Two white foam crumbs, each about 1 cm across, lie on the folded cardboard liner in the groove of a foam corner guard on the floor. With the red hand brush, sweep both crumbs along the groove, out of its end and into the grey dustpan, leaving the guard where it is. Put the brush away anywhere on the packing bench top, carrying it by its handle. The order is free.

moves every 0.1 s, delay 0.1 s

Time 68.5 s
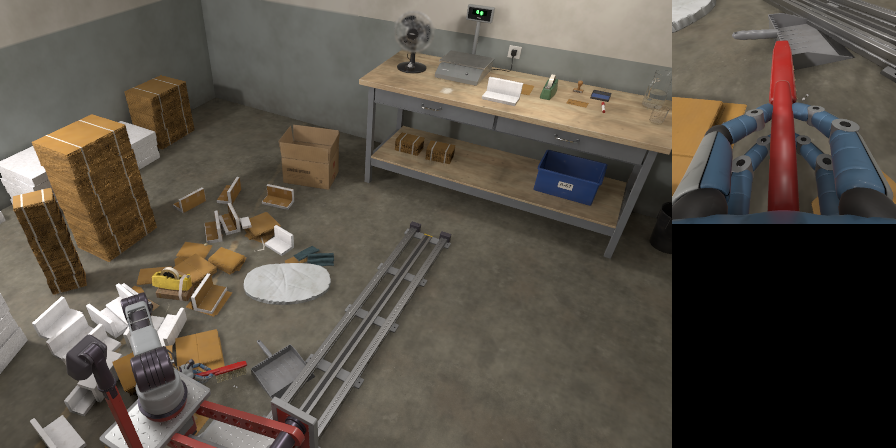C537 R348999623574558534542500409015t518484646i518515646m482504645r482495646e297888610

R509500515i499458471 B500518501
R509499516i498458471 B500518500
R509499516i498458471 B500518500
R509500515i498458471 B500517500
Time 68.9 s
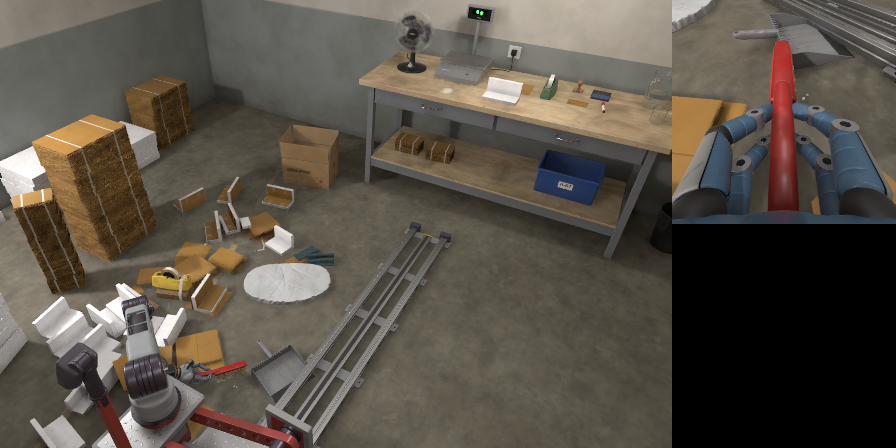C537 R348999623574558534542500409015t518484646i518515646m482504645r482495646e299888606

R509500515i498458471 B500517500
R508499515i498458471 B500517500
R508499515i498458471 B501518500
R509500515i498458471 B501518500
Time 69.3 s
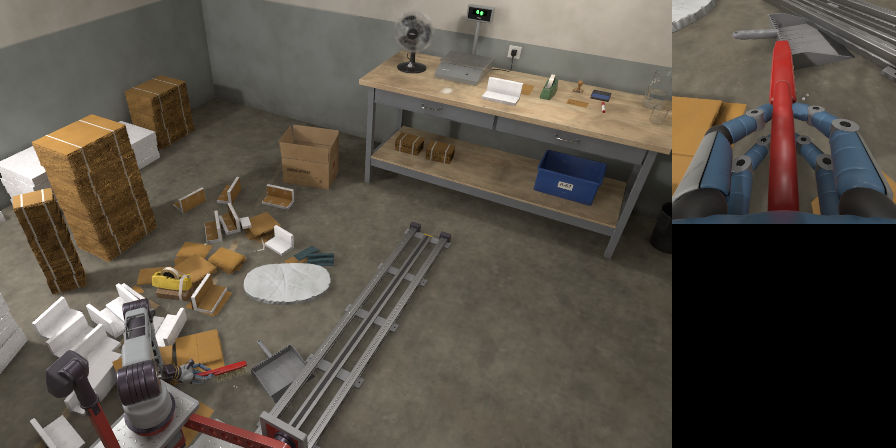C537 R348999623574558534542500409015t518484646i518515646m482504645r482495646e301887602

R509500515i498458471 B500518500
R508499515i498458471 B500517500
R508499515i498458471 B500517500
R509500515i498458471 B500517500
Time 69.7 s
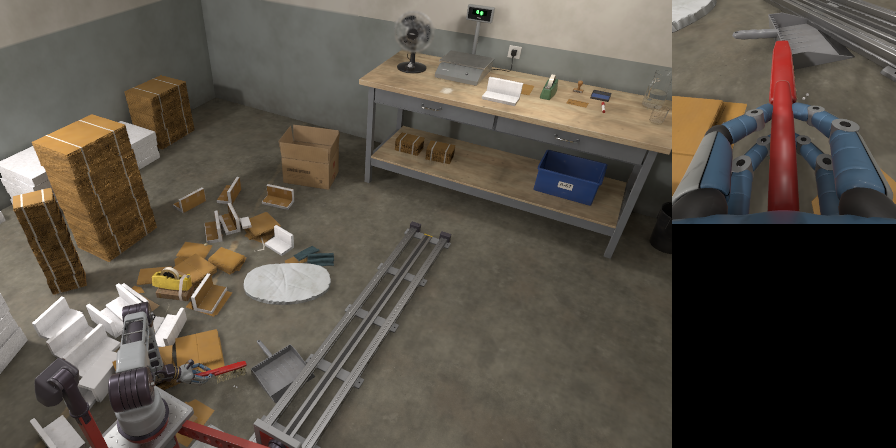C537 R348999623574558534542500409015t518484646i518515646m482504645r482495646e302887598

R508500514i498458471 B500517500
R508499514i498458471 B500516500
R508499515i498458471 B500516500
R508500514i498458471 B500516500
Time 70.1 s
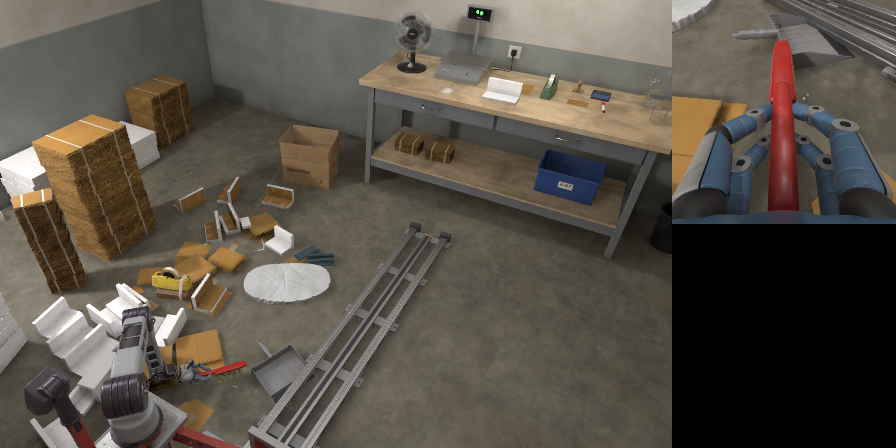C537 R348999623574558534542500409015t518484646i518515646m482504645r482495646e304888593

R508500514i498458471 B501517500
R507499514i498458471 B501516500
R507499514i498458471 B500516501
R508500513i498458471 B499515500
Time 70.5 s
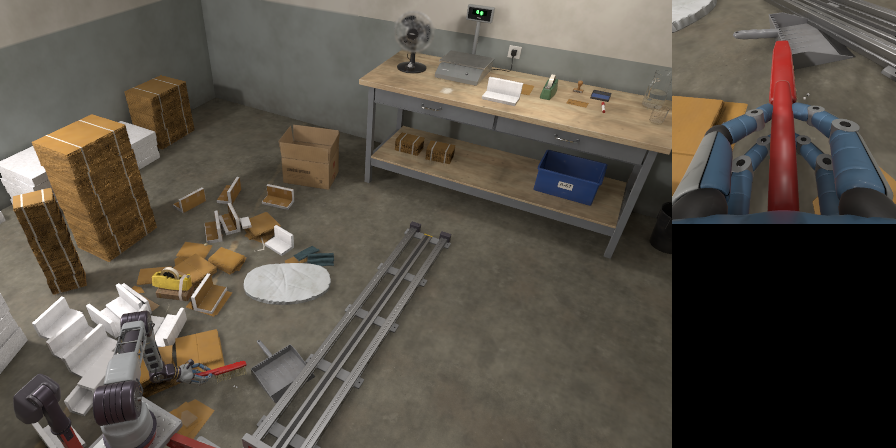C537 R347999623574558534542500409015t518484646i518515646m482504645r482495646e304889587

R508499513i498458471 B500515500
R507499513i498458471 B501515500
R507499513i498458471 B500515500
R507500512i498458471 B500514500
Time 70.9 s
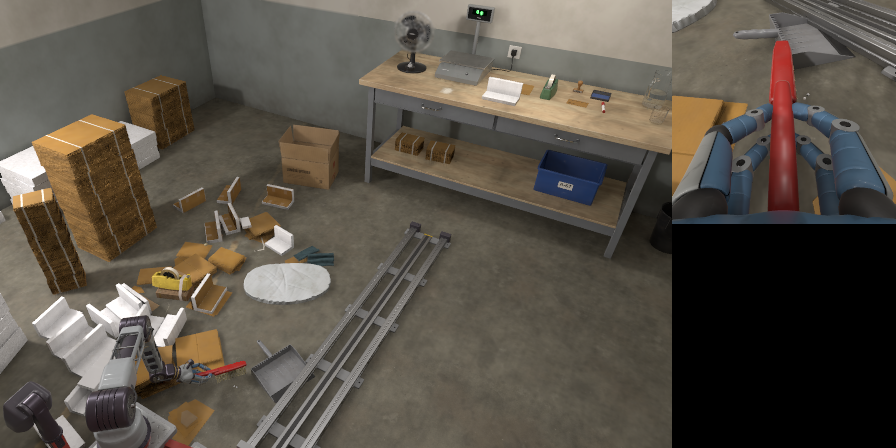C537 R347999623574558534542500409015t518484646i518515646m482504645r482495646e305889582

R507500512i498458471 B500514500
R507500512i498458471 B500514500
R507499512i498458471 B500513500
R506499511i498458471 B500513500
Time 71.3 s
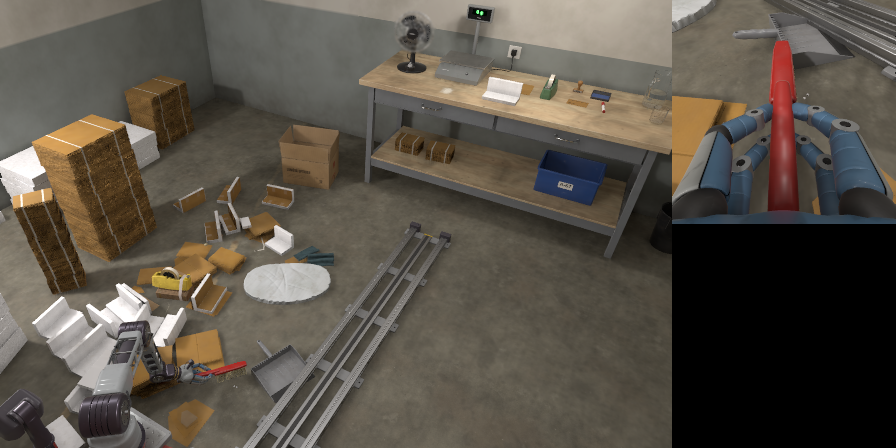C537 R348999623574558534542500409015t518484646i518515646m482504645r482495646e305891577

R506500511i498458471 B501513500
R505500511i498458471 B500513500
R506499510i498458471 B499512500
R506499510i498458471 B500511500
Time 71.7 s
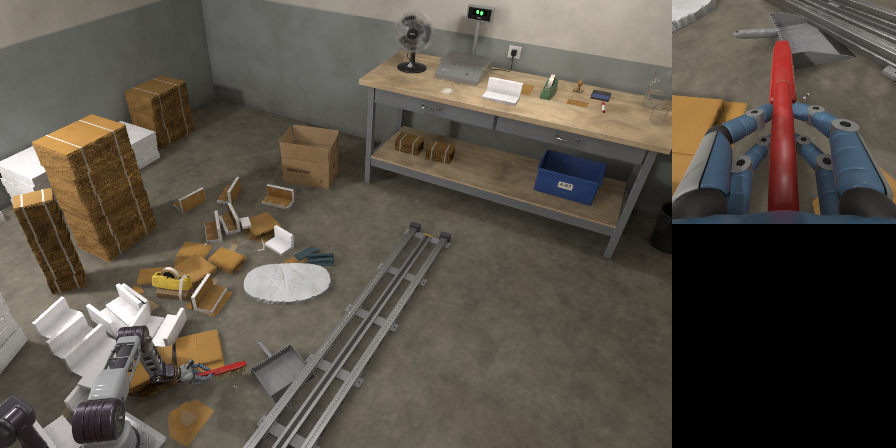C537 R348999623574558534542500409015t518484646i518515646m482504645r482495646e305892572

R505499510i498458471 B501511501
R505499509i498458471 B501511501
R505500509i498458471 B500510500
R505500509i498458471 B500510499
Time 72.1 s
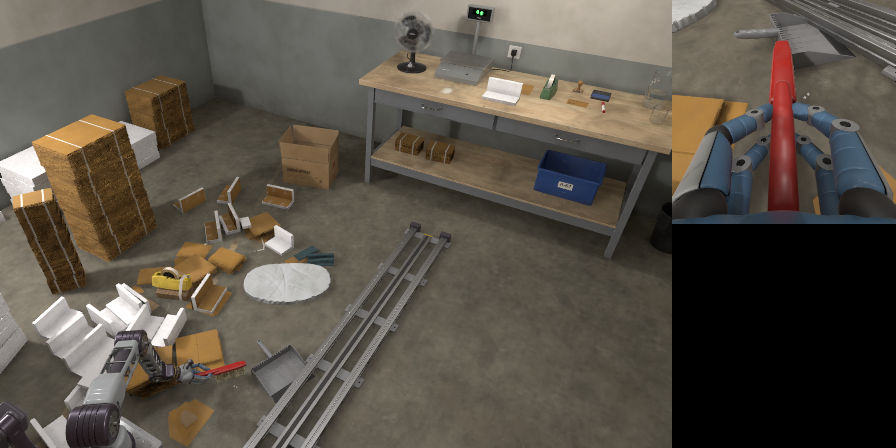C537 R347999623574558535543500410015t518484646i518515646m482504645r482495646e304894568

R505500508i497458471 B500509500
R504499508i497458471 B500509500
R504499507i497458471 B500509500
R503499507i497458471 B500508500
